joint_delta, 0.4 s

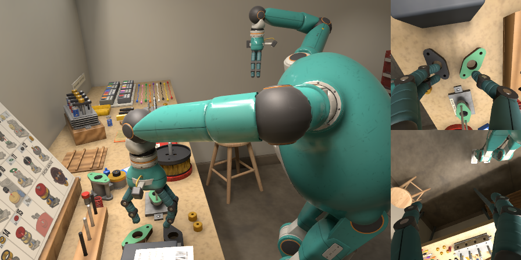R joints 103 135 -53 132 128 -101 -60, 248 -401 1081, 0 0 -100, 0 100 0, 126, tips 0 -75 146, 12 74 147, -12 74 147. L joints 107 109 -93 109 -78 77 28, 414 465 912, 1 0 -100, 99 11 1, 59, tips 0 39 145, 12 -37 147, -12 -38 146. Torso joints 416. Base. Camera 125 1020 1374, 27 -89 -37, -96 -26 -6

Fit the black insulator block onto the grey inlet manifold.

L476553513584492487804499t500501500i500500500m500500500 B500500500
